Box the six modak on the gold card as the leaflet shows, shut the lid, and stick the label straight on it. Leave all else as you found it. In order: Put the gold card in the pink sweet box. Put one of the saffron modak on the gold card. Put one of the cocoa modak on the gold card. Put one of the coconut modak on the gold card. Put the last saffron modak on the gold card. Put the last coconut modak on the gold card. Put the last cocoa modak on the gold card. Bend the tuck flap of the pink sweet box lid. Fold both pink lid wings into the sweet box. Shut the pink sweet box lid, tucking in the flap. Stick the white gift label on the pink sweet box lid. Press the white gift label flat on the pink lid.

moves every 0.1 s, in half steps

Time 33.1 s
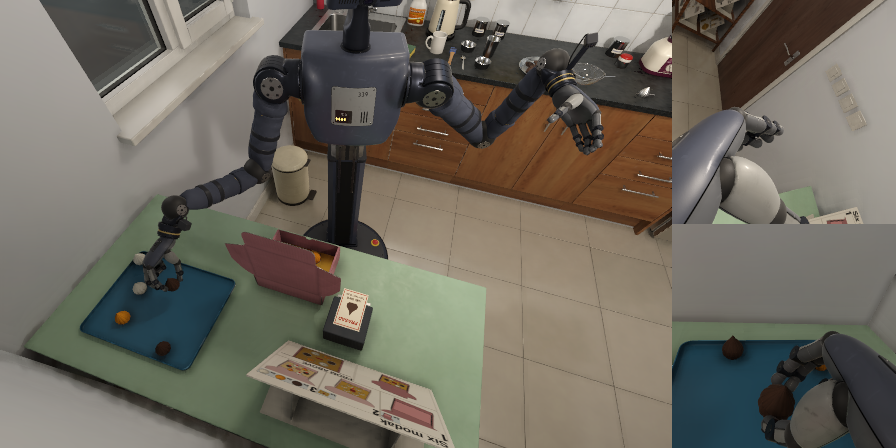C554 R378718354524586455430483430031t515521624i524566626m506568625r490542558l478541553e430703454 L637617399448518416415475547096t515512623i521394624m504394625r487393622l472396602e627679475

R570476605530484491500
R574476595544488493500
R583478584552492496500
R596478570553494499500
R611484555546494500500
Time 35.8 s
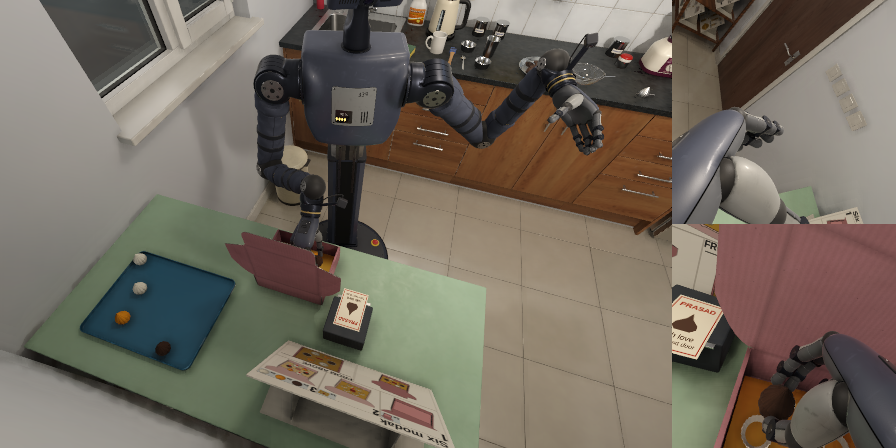C554 R484714368523594475452489413031t514521624i524566625m506568625r490542558l478541552e439706460 L637617399448518416415475547096t515512623i521394624m504394625r487393622l472396602e627679475

R499566502499498502500
R499582502t502509499
R497578501
R497564501e491498516
R500542500e492498508
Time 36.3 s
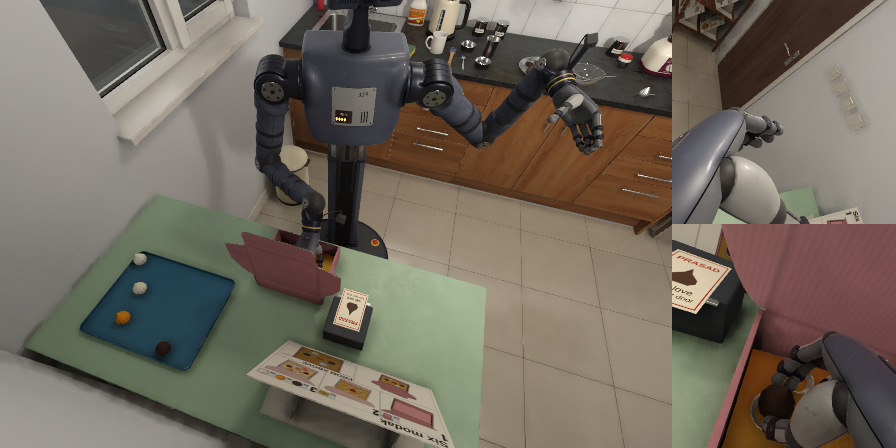C554 R483734368522594476453488412031t515521625i524566625m506568625r490542558l478541552e437706466 L637617399448518416415475547096t515512623i521394624m504394625r487393622l472396602e627679475

R500522500
hold
hold
hold
R500500500t501506499i499495499
R500496500t500502500i500498500m500499500
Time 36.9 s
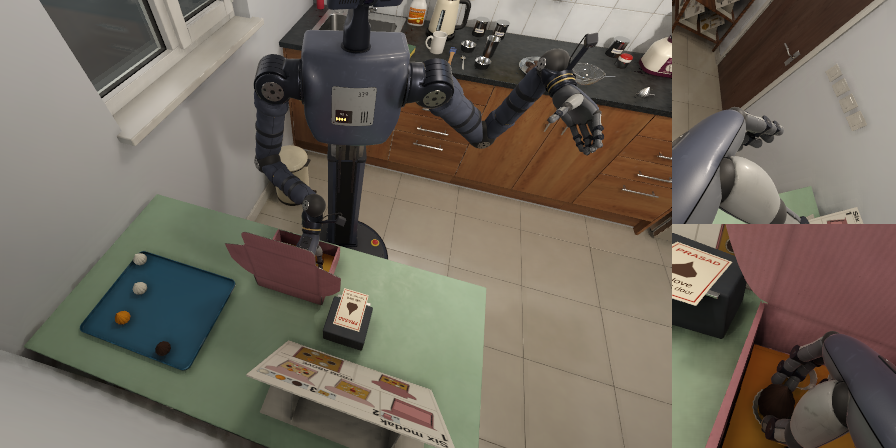C554 R483735368522594476453488412031t515521625i524567626m506568625r490542558l478541552e436705467 L637617399448518416415475547096t515512623i521394624m504394625r487393622l472396602e627679475

R500492500t500499500i500501500m500501500
R500484500t500498500i500502500m500502500
R500456500t500497500i500503500m500504500
R495428502t500494500i500509500m500507500r500499502l500499501
R464418513511500500500t500496500i500509500m500507500l500499504e482496477
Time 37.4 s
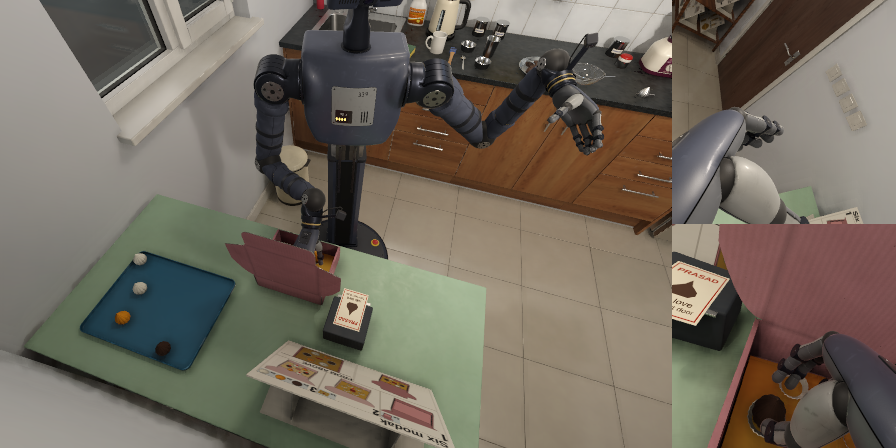C554 R483726369522594475453488412040t515517625i524572626m506573626r490542558l478541553e437706465 L637617399448518416415475547096t515512623i521394624m504394625r487393622l472396602e627679475

R428426525522500499500r500497504e458490475
R400450535529500498500l500500503e441484485
R384474541533500499500r500499503e431478498
R379486543537500501500l500500502e429472504
R379490543537500501500t500501500r500500502e430468506
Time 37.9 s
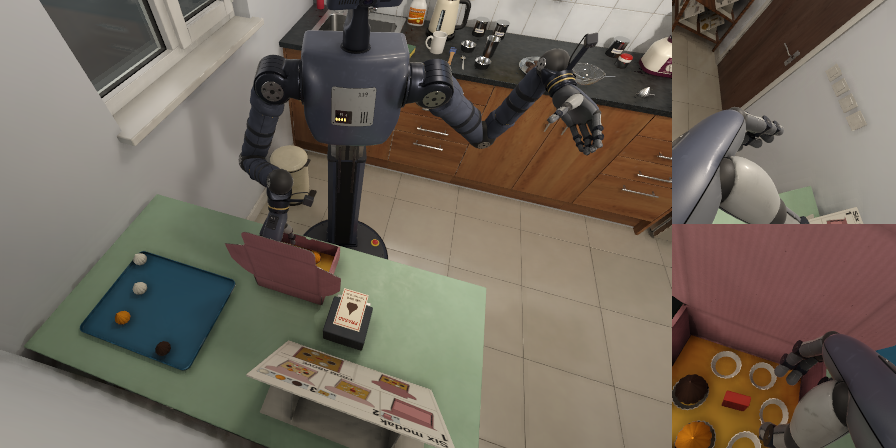C554 R457714379523597500453511413048t515515625i524578626m506578626r490539563l478540557e422701463 L636617399448518416415475547096t515512623i521394624m504394625r487393622l472396602e627679475

R376492540535498500500r500500502
R375494533530496500500r500501502l501499502
R373496521523492501500
R372500508515488505500
R375504487506482507500
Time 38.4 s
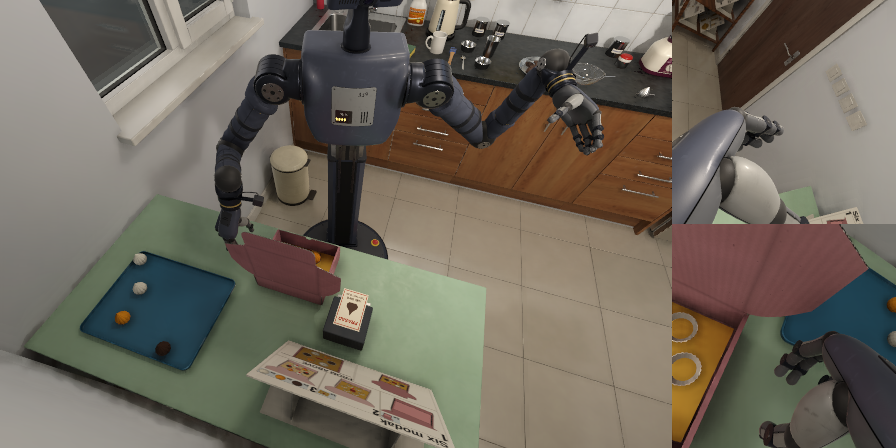C554 R424713387521595525458532415047t515516625i524578626m506578626r490540566l479539560e404690467 L637617399448518416415475547096t515512623i521394624m504394625r487393622l472396602e627679475

R378510469494476508500
R390516448480470511500
R401520433469466511500
R406522426463462510500
R406522424459460513500
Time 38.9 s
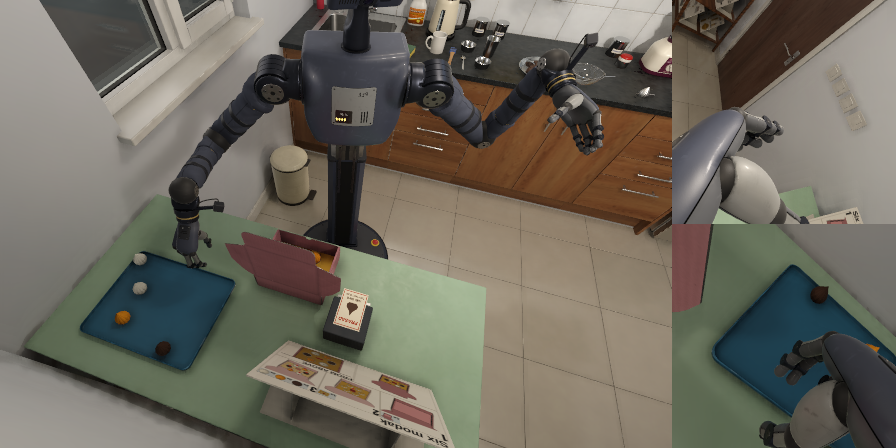C554 R395717372508599511483512402047t515516625i524578626m506578626r490540566l479539560e396683468 L637617399448518416415475547096t515512623i521394624m504394625r487393622l472396602e627679475

R403520432461458516500
R398516443464456517500
R389510459471454522500e479478469
R384504476477454527500e480476461
R381496492484454532500e478472460
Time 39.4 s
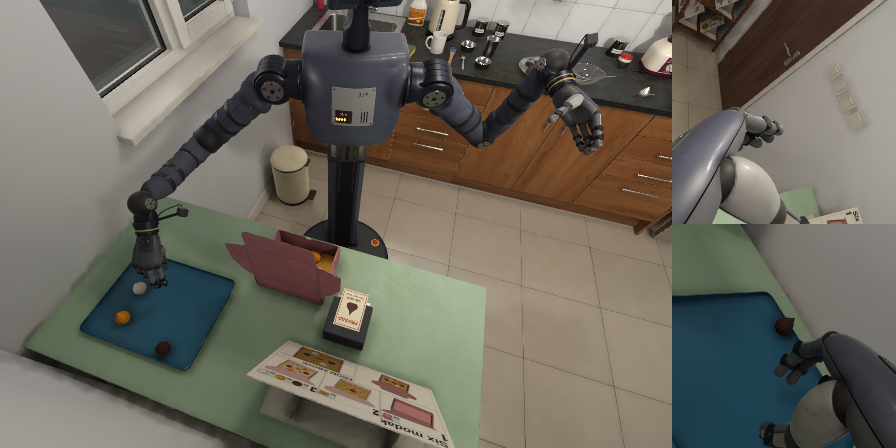C554 R365721358492598483524485404047t515516625i524578626m506578626r490540566l479539560e390677461 L637617399448518416415475547096t515512623i521394624m504394625r487393622l472396602e627679475

R385492504489456535500
R405492509494462530500
R429494508495472522500
R461496505496484514500
hold
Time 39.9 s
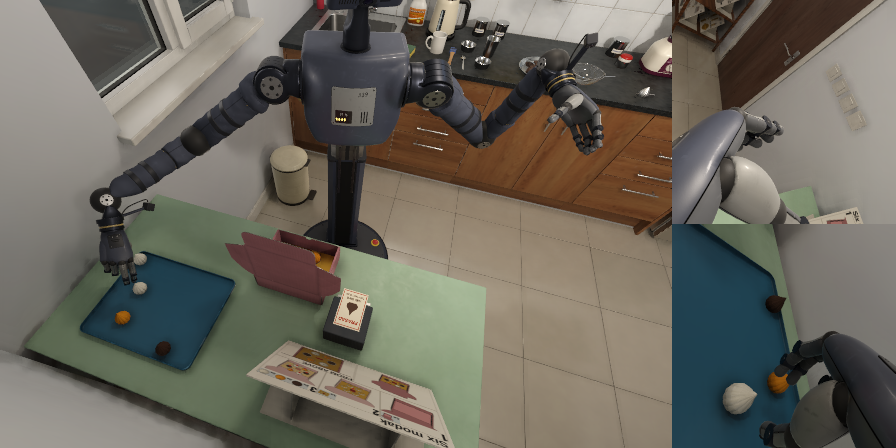C554 R343719359478593472554488417047t515516625i524578626m506578626r490540566l479539560e386671452 L637617399448518416415475547096t515512623i521394624m504394625r487393622l472396602e627679475

hold
hold
hold
hold
R505526489
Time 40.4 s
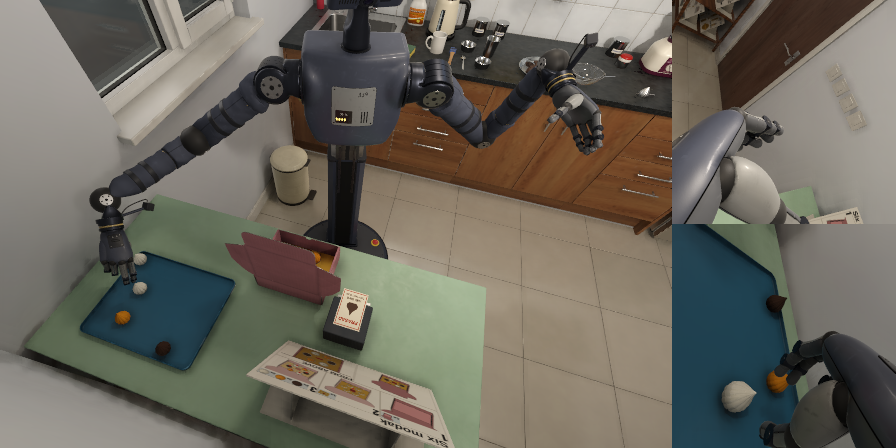C554 R342719359477593472554488417047t515516625i524578626m506578626r490540566l479539560e386671452 L637617399448518416415475547096t515512623i521394624m504394625r487393622l472396602e627679475

R509550480503500499500
R509560480
R506554487
R503550497
R500542500
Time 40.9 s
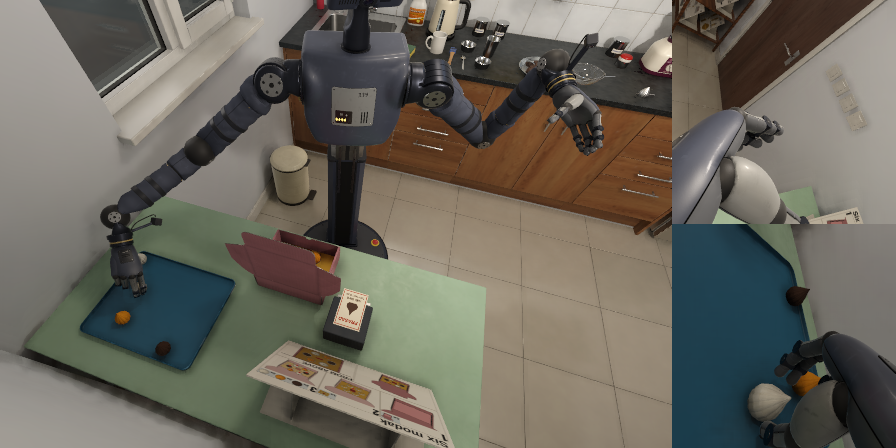C554 R344734355477594473554489417047t515516625i524578626m506578626r490540566l479539560e390674444 L637617399448518416415475547096t515512623i521394624m504394625r487393622l472396602e627679475

R499524502
R500508500
hold
hold
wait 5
Rt500506500i500494500m500495500
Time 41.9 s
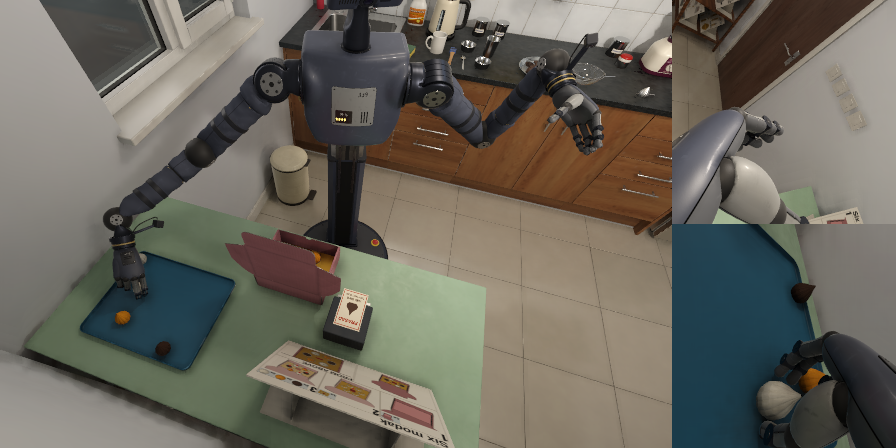C554 R344736355477594473554489417046t515516625i524578626m506578626r490540566l479539560e391675442 L637617399448518416415475547096t515512623i521394624m504394625r487393622l472396602e627679475

hold
Rt500506500i500494500m500495500
Rt500505500i500493500m500495500
Rt500506500i500493500m500495500
Rt500501499i499498499m500495499
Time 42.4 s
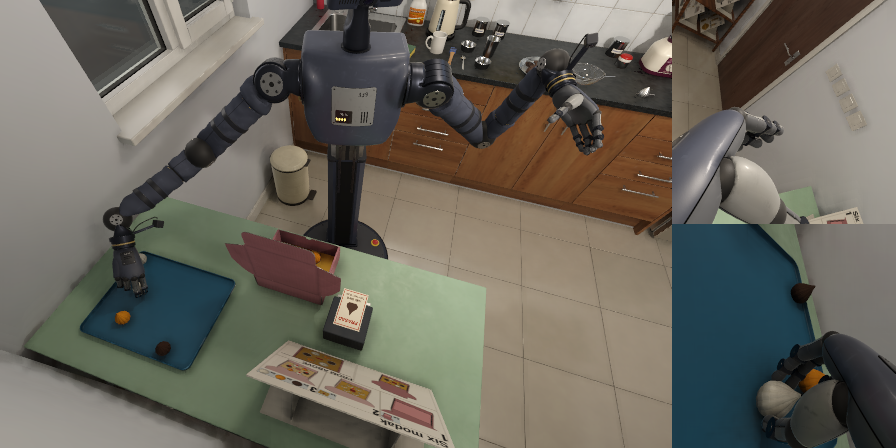C554 R344736355477594473554489417032t515522625i525570626m506569626r490540566l479539560e391674442 L637617399448518416415475547096t515512623i521394624m504394625r487393622l472396602e627679475

R501500503t500503499i499497499m500499500
Rt501509498i499494499m500498499l500500499
Rt501512498i499493499m500498499r500500497l500500497
Rm500497499
R503482499r500500497l501500497
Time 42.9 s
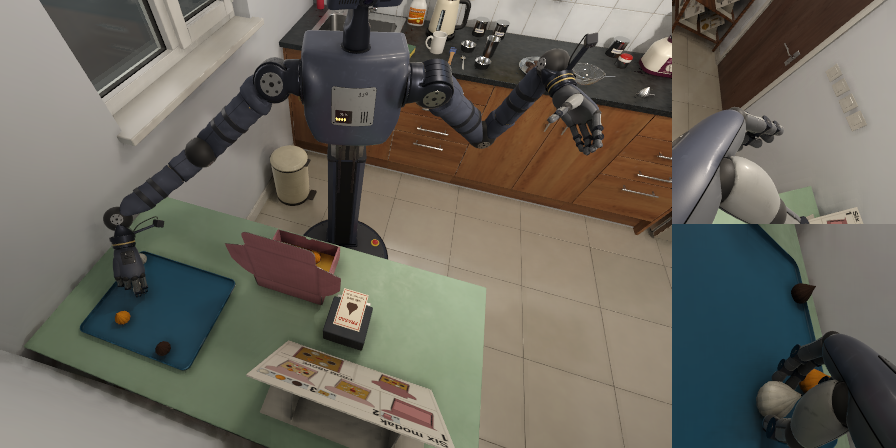C554 R344736356477594473554489417031t514523625i524569626m506569625r491540563l479539557e391675443 L637617399448518416415475547096t515512623i521394624m504394625r487393622l472396602e627679475

R511450500500496500500r500500497l501501498
R538438508499482497500l500501498
R577454518499464493500r500500497l500500498
R607474525498450490500r500501498l500500498
R618484525498444488500
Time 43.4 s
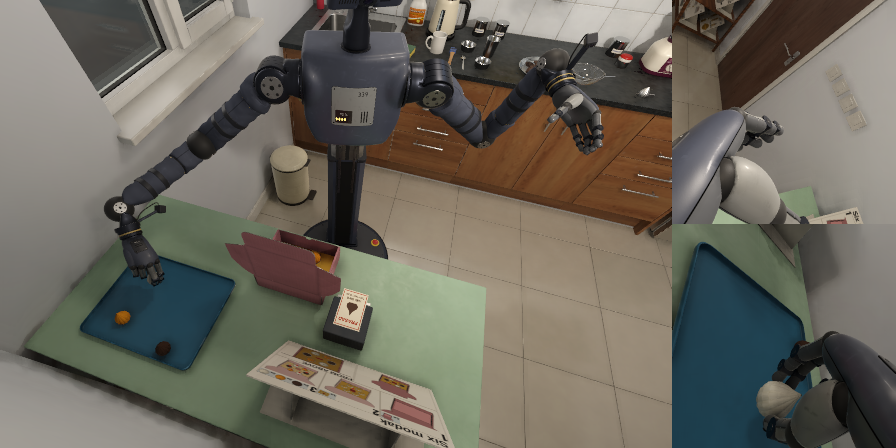C554 R363724359490594467575485435031t514523625i524569626m506569625r491540559l479540554e389675452 L637617400448518416415475547096t515512623i521394624m504394625r487393622l472396602e627679475

R620488526500446489500
R618488529501452492500r499501499l500501499e503508528
R617486536501458494500
R617482542502464496500
R615480546503472499500r500501499
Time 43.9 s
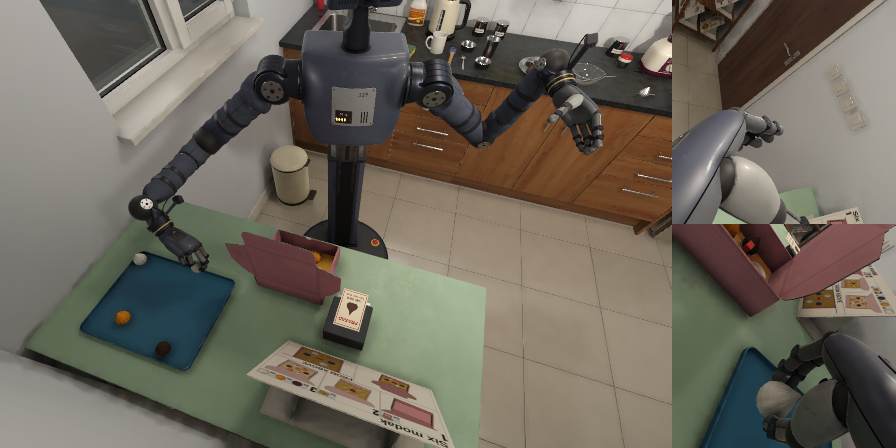C554 R394720368507594468593483468031t514523625i524569626m506569625r490541558l478541553e391678461 L637617399448518416415475547096t515512623i521394624m504394625r487393622l472396602e627679475

R614478549504478502500
R612476553503484503500
R612476553503490503500
R615476546502494505500
R620480530502496505500
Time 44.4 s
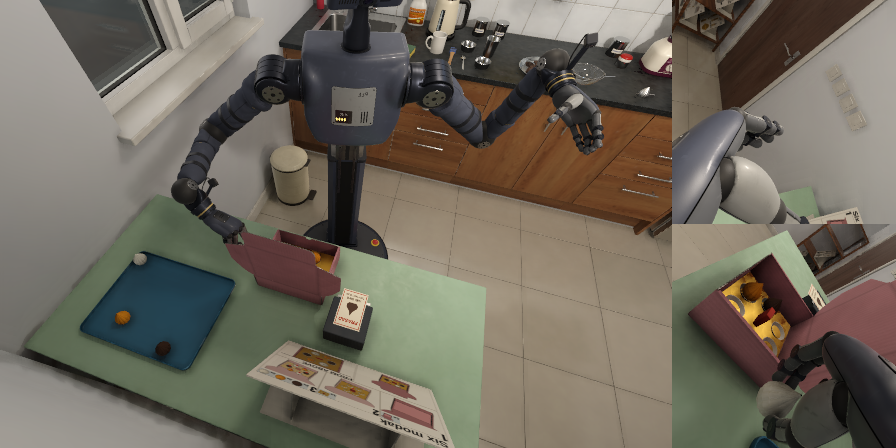C554 R425714381505595470597488478031t514523625i524569626m506569625r490542558l478541553e393679474 L637617400448518416415475547096t515512623i521394624m504394625r487393622l472396602e627679475

R621486509500498504500
R620490485498502504500
R615496461496506500500e535542443
R607502440494508499500e553552427
R601508428494508499500e564552419
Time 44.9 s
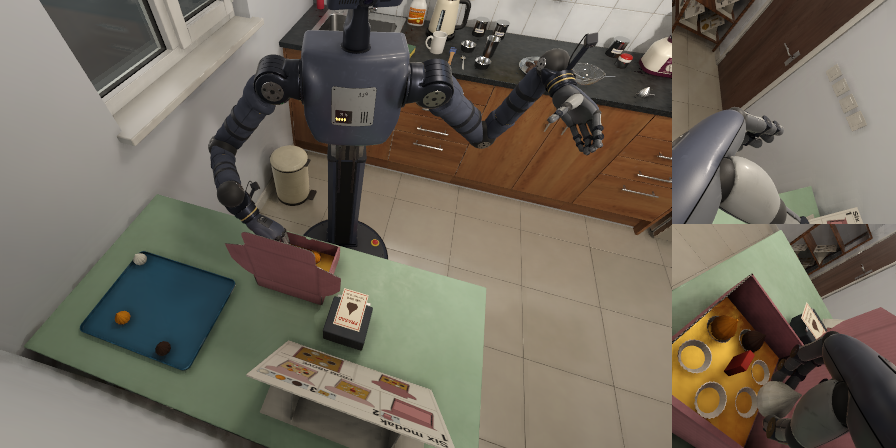C554 R455713373501595468596490474031t514523625i524569626m506569625r490542558l478541553e401688464 L637617399449518416415475547096t515512623i521394624m504394625r487393622l472396602e627679475

R596510424494508499500e570546419
R585508430494508499500e569538432
R566506444494508499500
R541504466
R515504485
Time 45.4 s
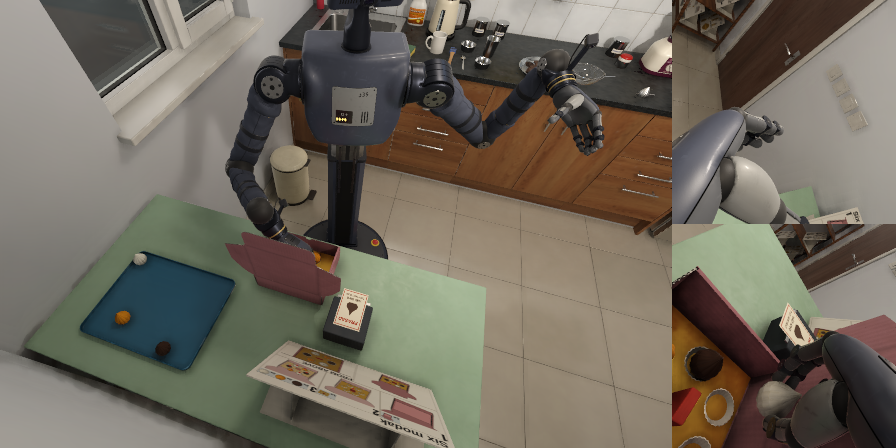C554 R473714358499593464595489469031t514523625i524569626m506569625r490542558l478541553e416696447 L637617399448518416415475547096t515512623i521394624m504394625r487393622l472396602e627679475

hold
R497500501498500499500
hold
R500500500
R500518500
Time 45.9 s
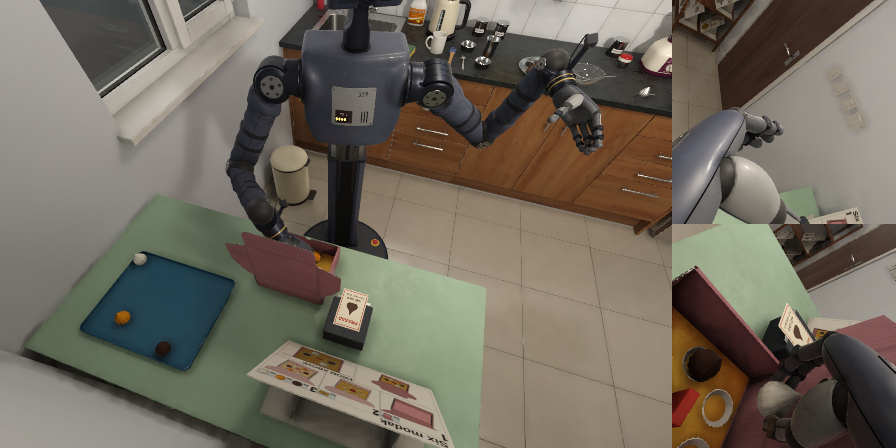C554 R473715358499593463595489469031t514523625i524569626m506569625r490542558l478541553e416696447 L637617399448518416415475547096t515512623i521394624m504394625r487393622l472396602e627679475

R500550500
R499572502
R499578502
R499570502
R500552500e512510512
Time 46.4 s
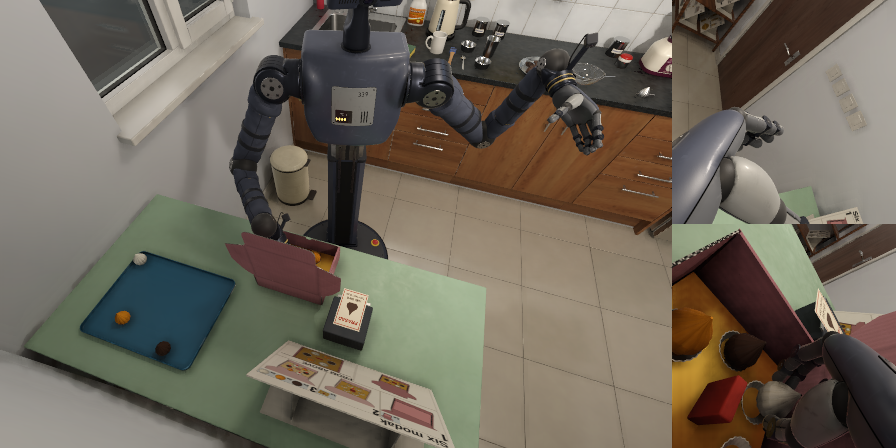C554 R473733358499593464595489469031t514523625i524569626m506569625r490542558l478541553e418698452 L637617399448518416415475547096t515512623i521394624m504394625r487393622l472396602e627679475

R500532500e512508507
hold
hold
hold
R500498500t502508499i500495499
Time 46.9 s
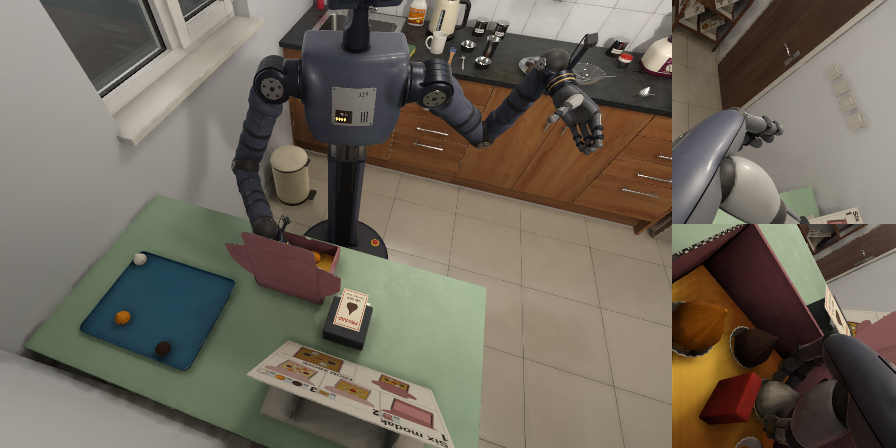C554 R473735358500593464595489469031t514523625i524569626m506569625r490542558l478541553e419699453 L637617399448518416415475547096t515512623i521394624m504394625r487393622l472396602e627679475

R500496500t501503500i500498500m500499500
R500492500t500499500i500501500m500501500
R500484500t500498500i499502500m500502500
R498456499t500497500i499503500m500504500
R494428504501502498500t500495500i500507500m500505500r500500501l500500501
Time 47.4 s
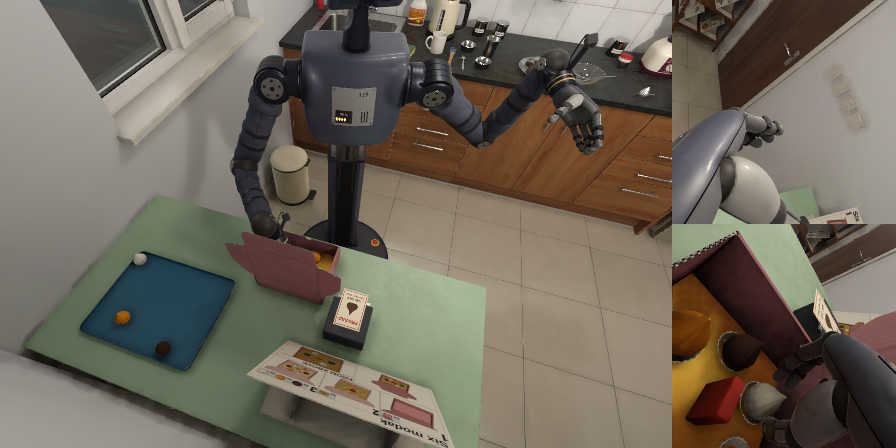C554 R472728358500593463594488469037t514520625i523572626m506572625r490542558l478541553e418699452 L637617399448518416415475547096t515512623i521394624m504394625r487393622l472396602e627679475

R471418527502512494500t500495500i500508500m500507500r500498503l500499503
R445426552504524491500i500505499r500497504l500499504e464486558
R420450574503532488500i500501499r500498504l500500503e463484600
R406472586504538486500r500500502l500500502e467476625
R403486589506540485500r500500502l500500502e477468638
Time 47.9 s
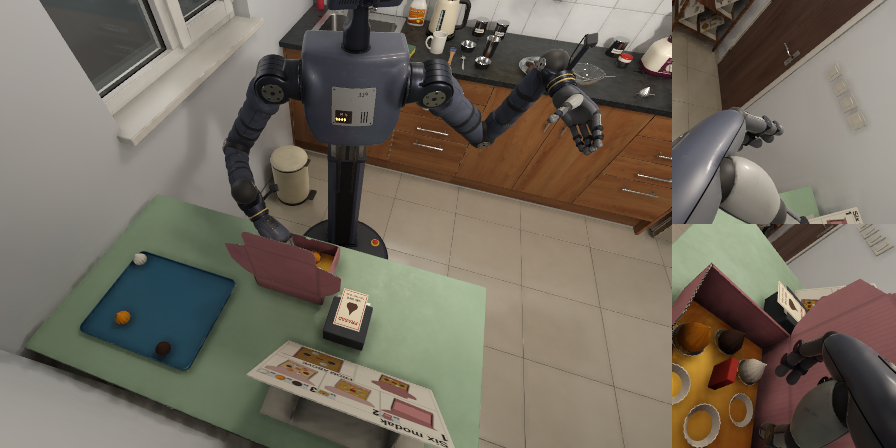C554 R454714375500594466582481446047t514515625i524578625m506578625r490540563l478540557e410694471 L637617399448518416415475547096t515512623i521394624m504394625r487393622l472396602e627679475

R401490583507542483500r500500502e495462637
R396492568505546483500r500500502e512466623
R392492549503552482500e527476599
R391496520504554480500r500501502l501499501e534494558
R394498493504556480500
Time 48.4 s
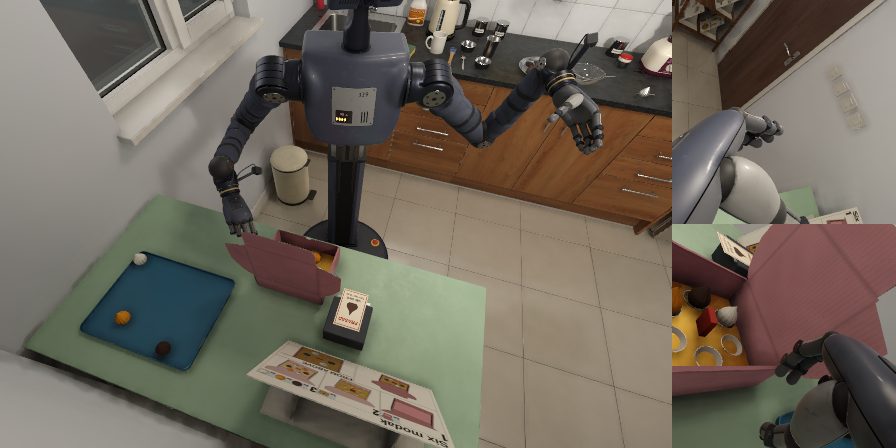C554 R427711388503595469546472416047t514515625i524578625m506578625r490540566l478540559e413687498 L637617400448518416415475547096t515512623i521394624m504394625r487393622l472396602e627679475

R400502463502556479500
R405504442502556481500
R410506422500556480500
R415506409500558480500e529550399
R419508400500556480500e534546382
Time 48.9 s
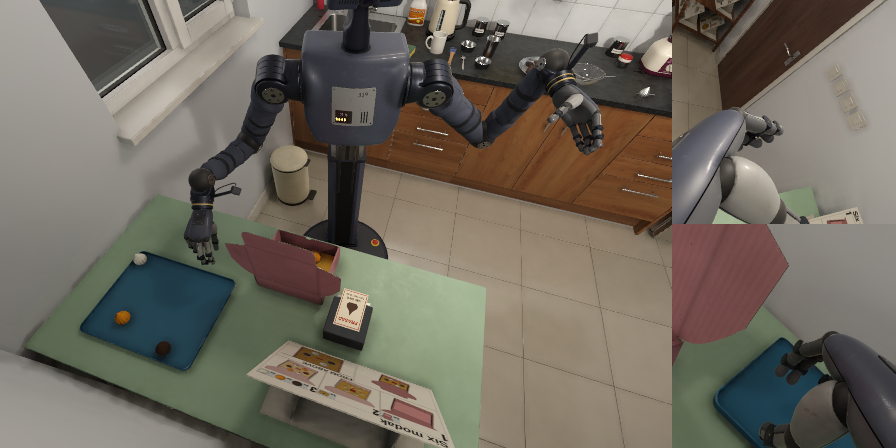C554 R403712369505595468493468405047t514515625i524578625m506578625r490540566l479539559e419697484 L637617399448518416415475547096t515512623i521394624m504394625r487393622l472396602e627679475

R422508394499556482500
R423508397498556484500
R422508403498558484500
R420508413500558485500
R418510423500558485500
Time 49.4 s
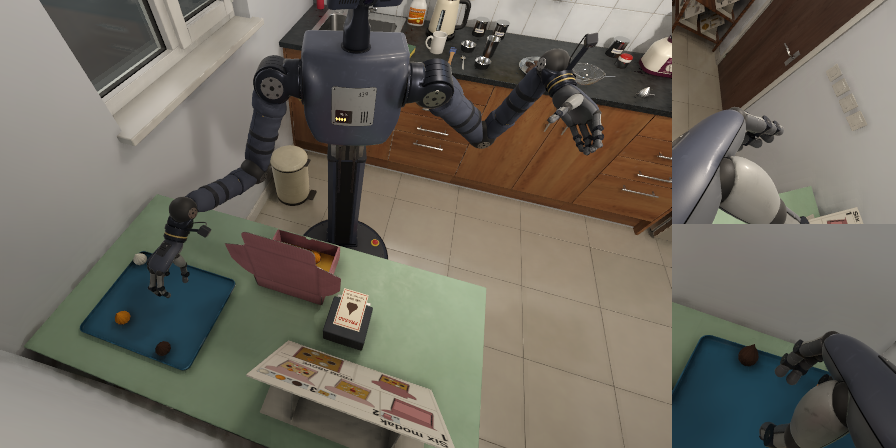C554 R381714344504594465442474423047t514515625i524578625m506578625r490540566l479539559e427702450 L637617399448518416415475547096t515512623i521394624m504394625r487393622l472396602e627679475

R418512434500558485500
R415512446499560487500
R412512462500560489500
R412512477502558490500
R412512486502558490500
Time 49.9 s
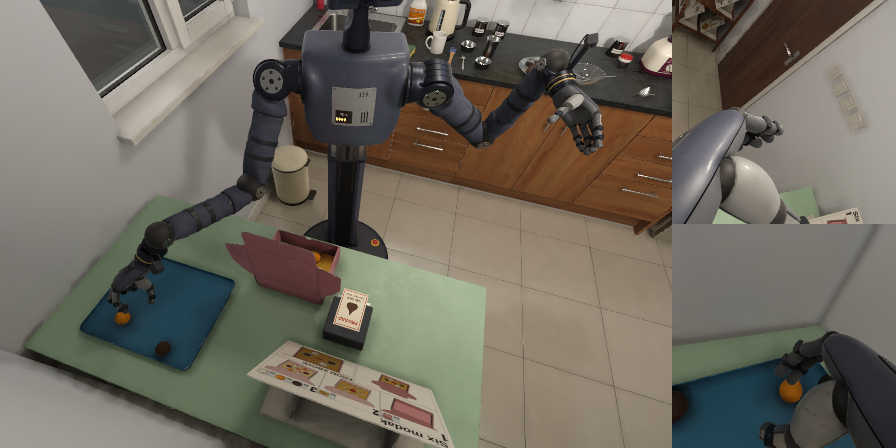C554 R358717333497594465408484464047t514515625i524578625m506578625r490540566l479539559e430693424 L637617399448518416415475547096t515512623i521394624m504394625r487393622l472396602e627679475

R413512490503558493500
R424510493502548494500
R443508495502536496500
R471506496501520498500
R492500499
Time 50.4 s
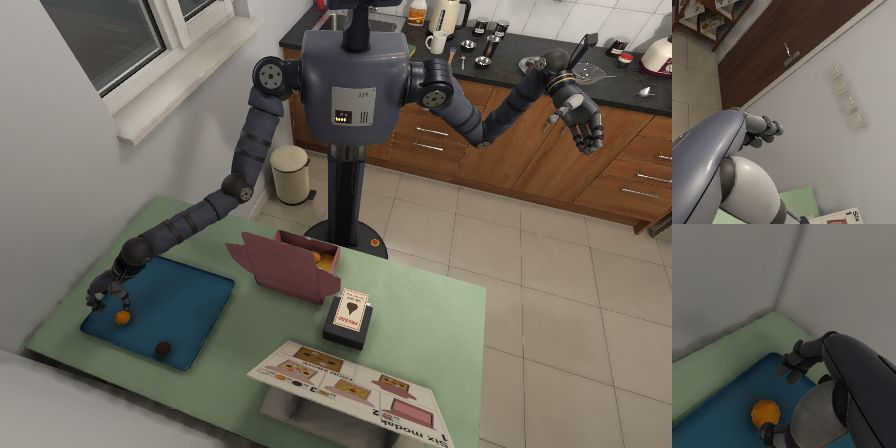C554 R343719332491594468401489495047t514515625i524578625m506578625r490540566l479539559e424681410 L636617399448518416415475547096t515512623i521394624m504394625r487393622l472396602e627679475

R500500500502502501500
hold
R500500500
R498504499
R491526500
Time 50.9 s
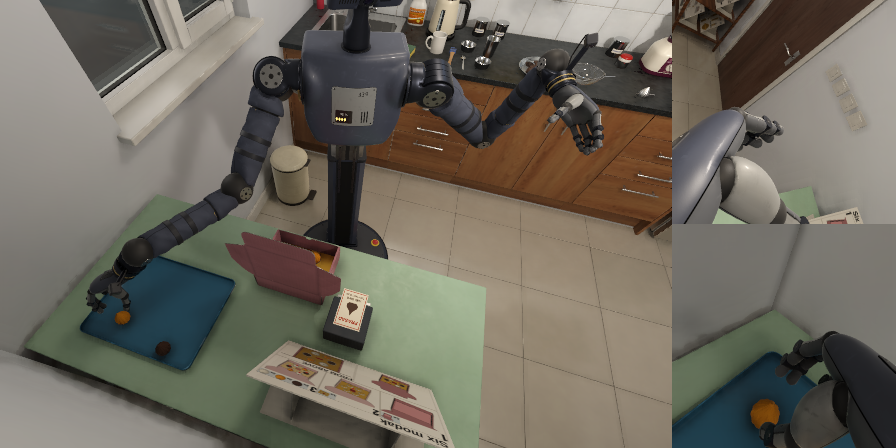C554 R342720332490594469401488495047t514515625i524578625m506578625r490540566l479539559e424681410 L637617399448518416415475547096t515512623i521394624m504394625r487393622l472396602e627679475

R483546499
R483556499
R489554500
R496550500
R500542500498500499500
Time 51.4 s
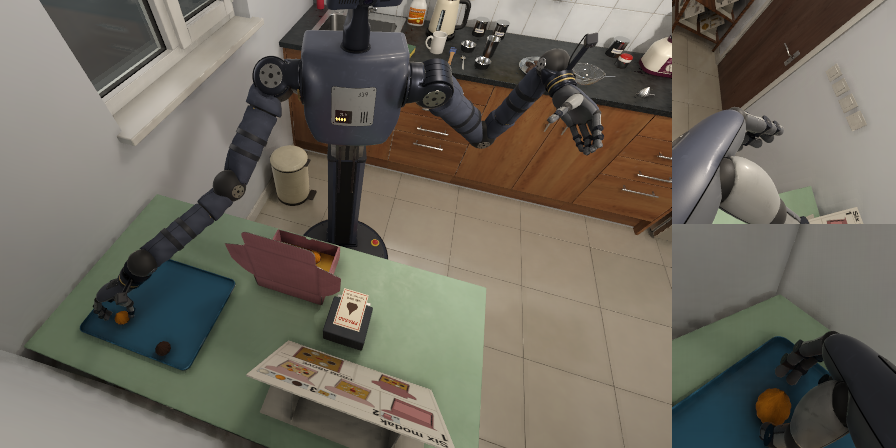C554 R340734331491594469401489495047t514515625i524578625m506578625r490540566l479539559e419678410 L637617399448518416415475547096t515512623i521394624m504394625r487393622l472396602e627679475

R500524500
R499506502500500500500
hold
hold
Rt501505499i500496500m500496500
Rt501506499i500495500m500495500
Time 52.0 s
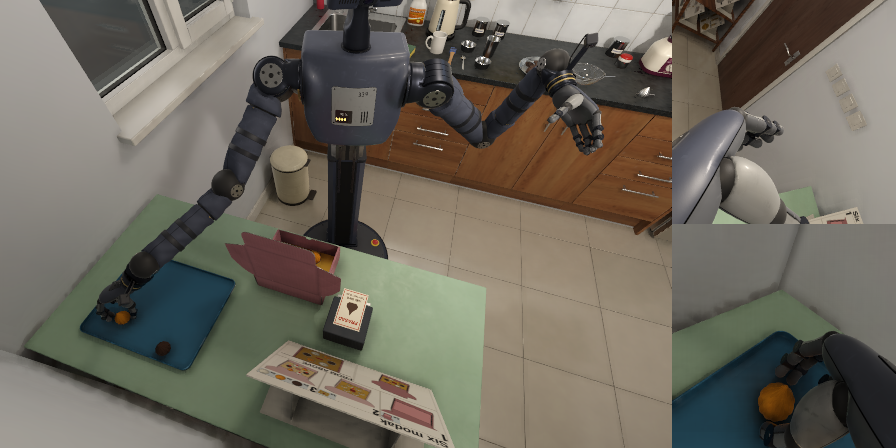C554 R339736332491594468401489495045t515516625i524577625m506577625r490540566l479539559e418677410 L637617399448518416415475547096t515512623i521394624m504394625r487393622l472396602e627679475

Ri500495500m500495500
Rt500504500i500495500m500495500
Ri500495500m500495500
Rt500503500i500495500m500495500
Rt500499500i500495500m500499500
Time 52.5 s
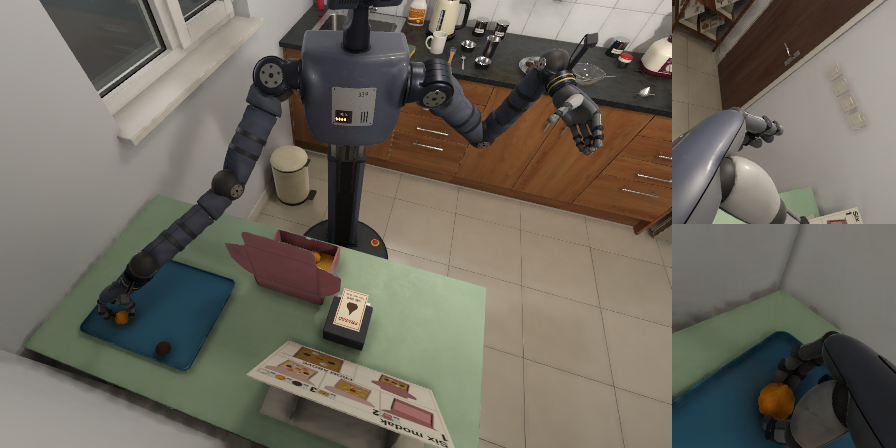C554 R339736332491594468401489495032t515522624i524569625m506570626r490540566l479539559e418677410 L637617399448518416415475547096t515512623i521394624m504394625r487393622l472396602e627679475

Rt500503500i500499500m500498499r500500499
Rt500508498i499499499m500497498r500500497l500500498
Rt500506499i500500499m500498499
R500494500t500506499i500498499m500497499r500500497l500500497
R502464505i500497500r500500497
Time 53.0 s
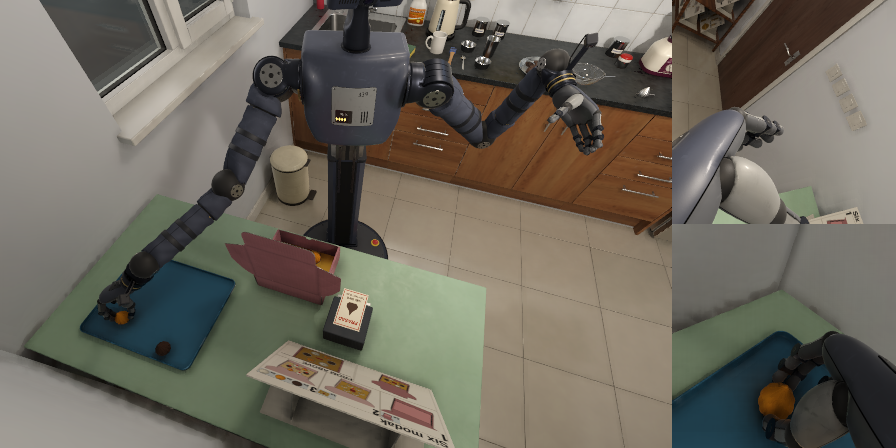C554 R340735332491594468401489495031t515523624i524569625m506569625r490540563l479539557e419677410 L637617399448518416415475547096t515512623i521394624m504394625r487393622l472396602e627679475

R504432517501500498500l501501498
R513422545502498496500r500501498l500501498
R522428570503494493500t501507499m500496499
R528434591504494491500i499497499r500501498l500501498
R528434601505494489500t501508499
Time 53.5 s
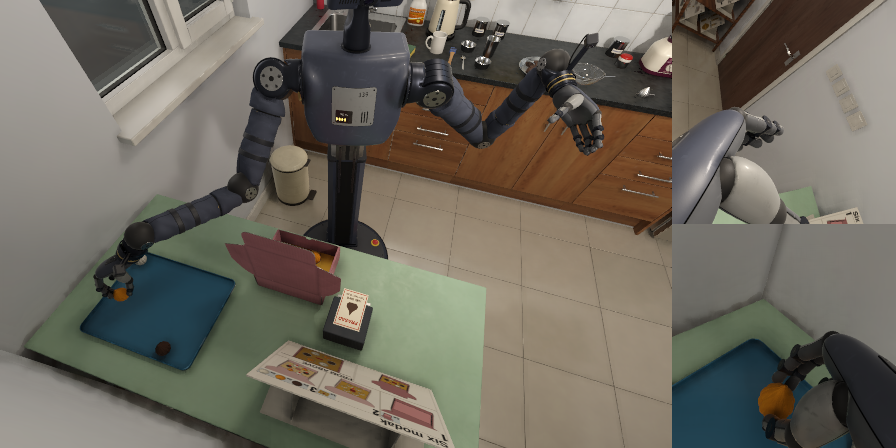C554 R344717345495595470401493493031t515523624i524568625m506569625r490541560l478541554e427689418 L637617399448518416415475547096t515512623i521394624m504394625r487393622l472396602e627679475

R534436607507494490500r499501498
R541434607508494492500l500500499
R554438602511494496500
R568442595515494500500e515528546
R583446586520496504500e503530563
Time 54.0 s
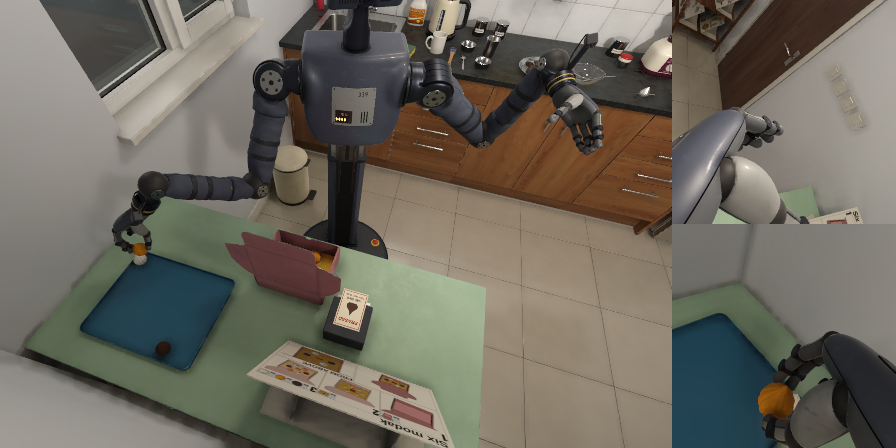C554 R357700373501597477401498487031t515523624i523569625m506569625r490542558l478541552e433698430 L637617399448518416415475547096t515512623i521394624m504394625r487393622l472396602e627679475

R595452576522498510500e510526563
R607460566524498515500e525524552
R615468556527500518500
R623474547530500522500
R627478538529500524500e551514529
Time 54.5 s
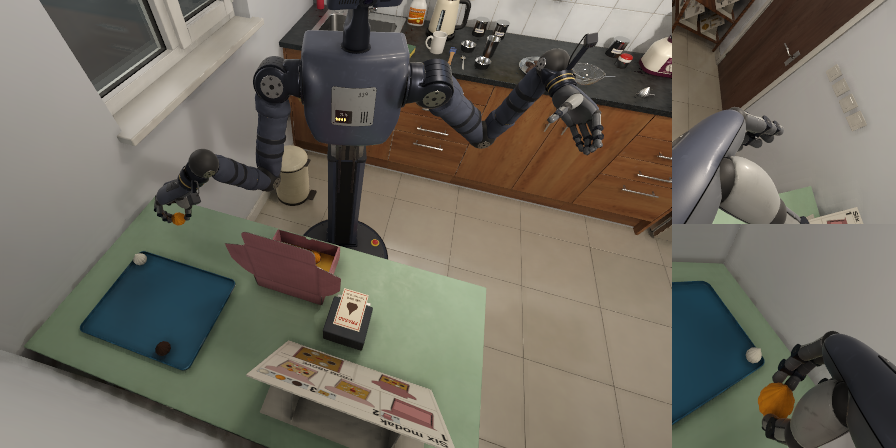C554 R385689391485599499402485485031t516523624i523569625m506569625r490542558l478541552e440704444 L637617399449518416415475547096t515512623i521394624m504394625r487393622l472396602e627679475

R630488526524500521500e557512525
R633500514519498517500e567510522
R632512498510496511500e576506520
R628522481500496504500e577502518
R619534462490494498500e558500517
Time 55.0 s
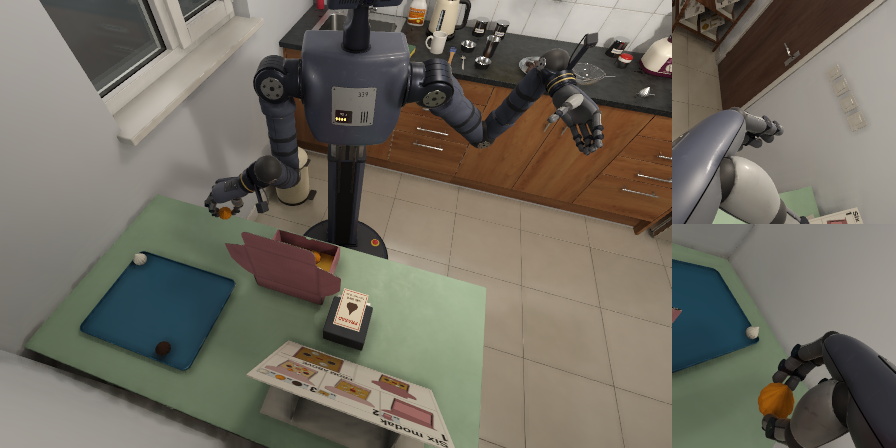C554 R419690394471595510406474480031t516523624i523569625m506569625r490542558l478541552e458706451 L637617399449518416415475547096t515512623i521394624m504394625r487393622l472396602e627679475

R608546447482494492500e531500514
R596556435474492484500e505500509
R586562426469490480500t499507498r500501499e481502503
R581564424466490479500e468502499
R579566423466492477500e478502499
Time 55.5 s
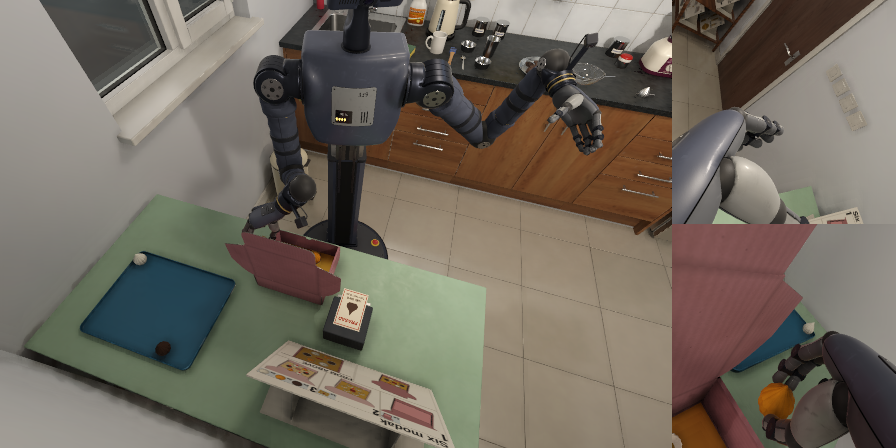C554 R445704376484597485404481478031t515523624i523569625m506569625r490543557l478541552e458707453 L637617399448518416415475547096t515512623i521394624m504394625r487393622l472396602e627679475

R571558433470492478500e489500500
R556544446475494483500e497500501
R535528465482496490500
R515514485
hold
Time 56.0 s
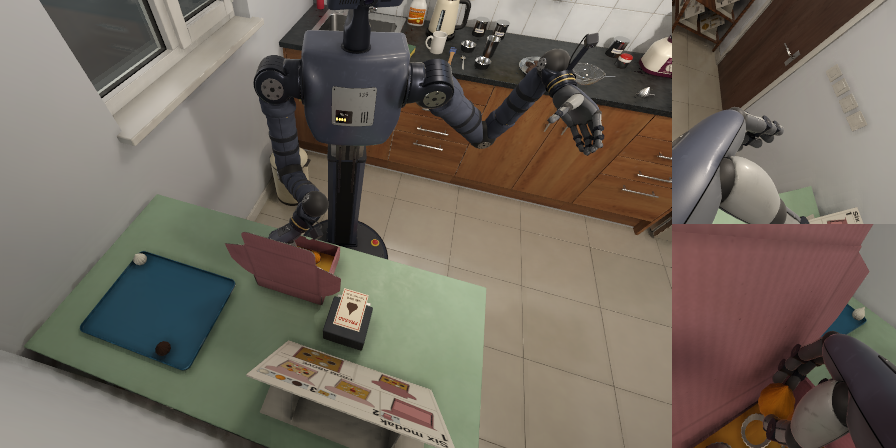C554 R458714363496594467403488477031t514523624i523568625m506569625r490543557l478541552e458707453 L637617399448518416415475547096t515512623i521394624m504394625r487393622l472396602e627679475

hold
R500506500
R500532500501498498500
R498562499t501508499
R497576501
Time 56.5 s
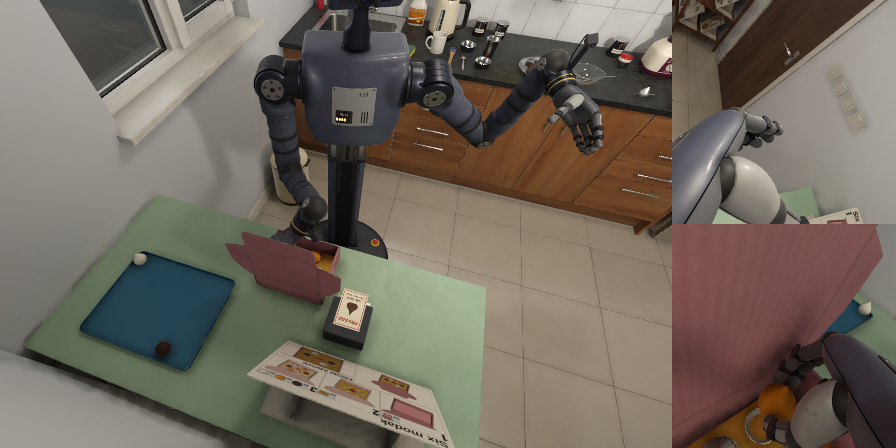C554 R458721363497594467404489476031t514523624i523568625m506569625r490543557l478541552e457707456 L637617399448518416415475547096t515512623i521394624m504394625r487393622l472396602e627679475

R499576502e475502517
R500562500e460500502
R500544500e461498494
R500522500e476498494
hold
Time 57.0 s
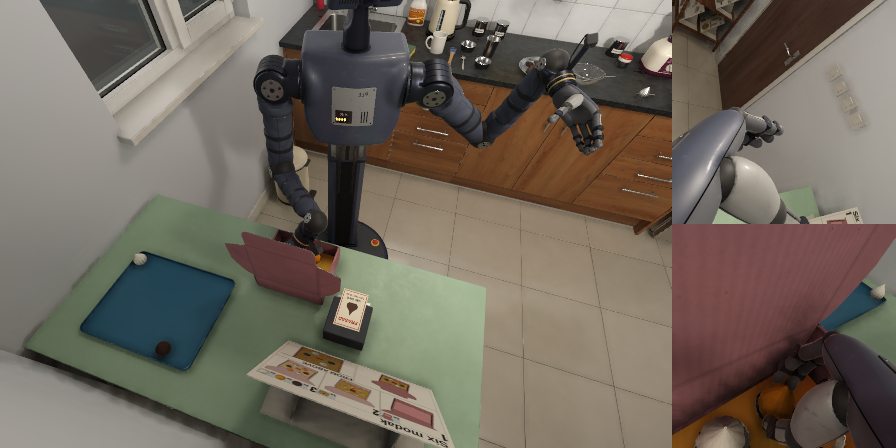C554 R458735363497594467404489476031t515523624i523569625m506569625r490543557l478541552e450707458 L637617399448518416415475547096t515512623i521394624m504394625r487393622l472396602e627679475

hold
R500498500t501506499i500497500m500497500
R500496500t500502500i500499500m500499500
R500492500t500499500i500501500m500501500
R500484500t500498500i500502500m500502500
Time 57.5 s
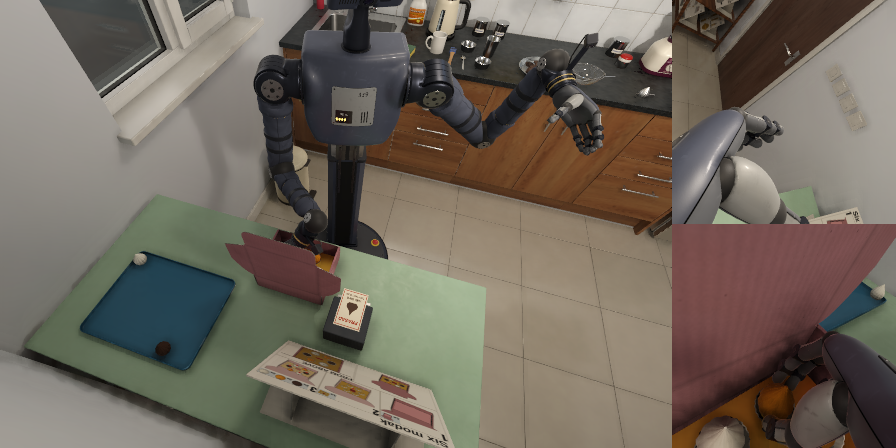C554 R458734363497594467404489476032t515522624i524569625m506570626r490543557l478541552e450707457 L637617399448518416415475547096t515512623i521394624m504394625r487393622l472396602e627679475

R500456500t500497500i500504500m500503500
R494426504499500502500t500494500i500507500m500507500r500499501l500500501
R472414525498496506500t500495500i500506500r500498504l500500503
R444420548498490510500i500504500r500500504l500500503e443498530
R416446562497486512500r500500504l501498505e414490558
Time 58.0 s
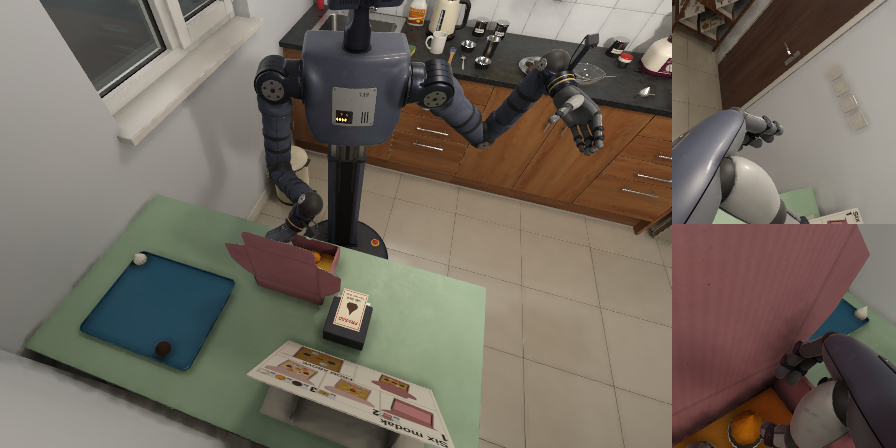C554 R452717368495594466405485473046t515516624i524577626m506577626r490541561l478541555e445707459 L637617399448518416415475547096t515512623i521394624m504394625r487393622l472396602e627679475

R397474562497486512500r500501503l501498503e399480578
R382494545499490506500r500500502l501499503e399470576
R376506520502492501500r500500502e406462560
R372512499504496495500e416460542
R371516490505498493500r500499501l500500501e425460526
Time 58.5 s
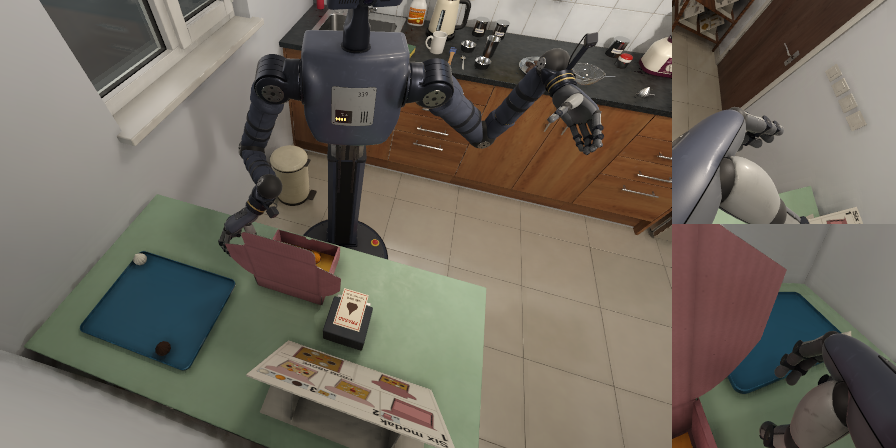C554 R421715377495594465408482464047t515516624i524577626m506577626r490542565l479539559e419699476 L637617400448518416415475547096t515512623i521394624m504394625r487393622l472396602e627679475

R371518485506498492500r500499501e435462515
R371520481506498492500e441464505
R371518481506500492500r500499501e446464498
R372518484506500492500e448462495
R371516490503498493500e451460498
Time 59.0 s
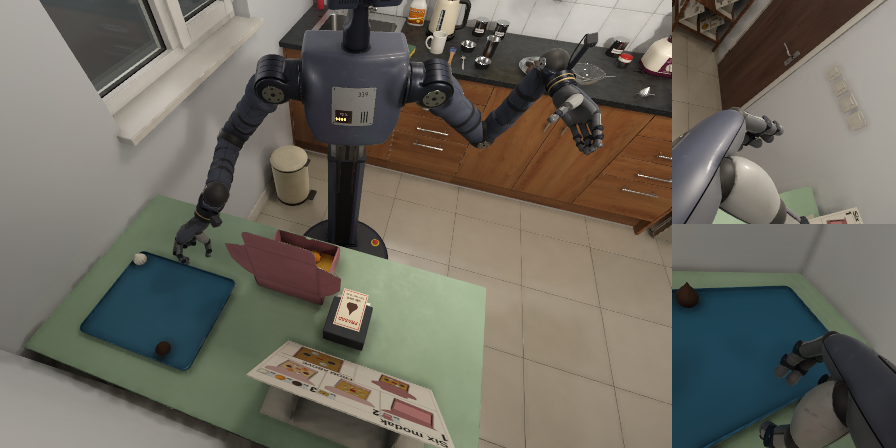C554 R387720373504596471408492462047t515516624i524577626m506577626r490540566l479539560e403688477 L637617399448518416415475547096t515512623i521394624m504394625r487393622l472396602e627679475

R370512498502496494500
R370506509501494498500
R373498521499494502500
R379492537496492505500
R386486546493490506500e471452537
